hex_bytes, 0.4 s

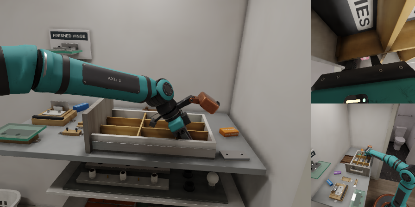R 140 367 637, 56 83 -5, 8 0 100, 33. Base. Camera 398, 1 32 95, 100 -3 0

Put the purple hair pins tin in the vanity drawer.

7598016DE800800800B24800800800
